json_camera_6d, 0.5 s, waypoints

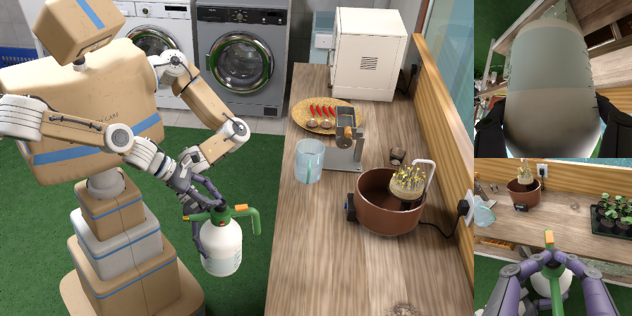R -53 106 1173, 77 49 40, 2 61 -79, 3, tips 0 -10 146, 0 9 147. L -45 235 1276, 60 79 -10, 69 -45 57, 109, tips 0 61 147, 0 -65 147. Camera 1081, -1 -80 -61
{"right": {"position": [-0.053, 0.106, 1.173], "rotation": [0.633, -0.621, -0.462, 0.017, 0.608, -0.793], "gripper": 0.003, "thumb": [0.000, -0.010, 0.146], "index": [0.000, 0.009, 0.147]}, "left": {"position": [-0.045, 0.235, 1.276], "rotation": [-0.407, 0.415, 0.813, 0.687, -0.448, 0.573], "gripper": 0.109, "thumb": [0.000, 0.061, 0.147], "index": [0.000, -0.065, 0.147]}}

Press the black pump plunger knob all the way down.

{"right": {"position": [-0.064, 0.084, 1.156], "rotation": [0.638, -0.619, -0.458, 0.018, 0.607, -0.795], "gripper": 0.088, "thumb": [0.000, -0.058, 0.144], "index": [0.000, 0.054, 0.146]}, "left": {"position": [-0.046, 0.232, 1.274], "rotation": [-0.407, 0.417, 0.813, 0.687, -0.448, 0.573], "gripper": 0.094, "thumb": [0.000, 0.022, 0.145], "index": [0.000, -0.005, 0.141]}}
